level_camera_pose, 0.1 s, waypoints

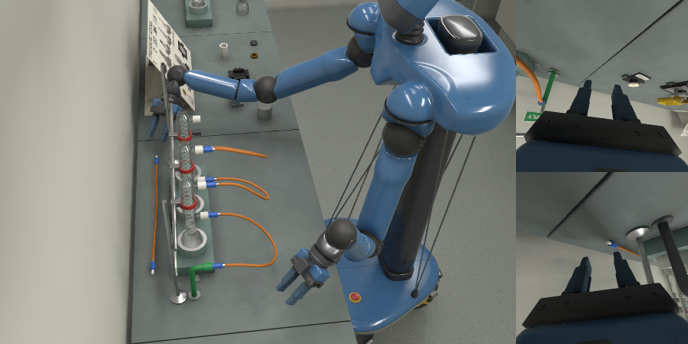R -338 1349 1559, -31 67 -67, 91 0 -42, 42. L 91 1306 879, -61 71 -35, 49 0 -87, 38. Base. Camera 2213, 1 70 72, 100 -1 0
R415837640469567433591500458042 L523827470439571465549500413038 B500500500

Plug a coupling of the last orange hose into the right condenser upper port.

R416838638469567433591500458042 B501500500
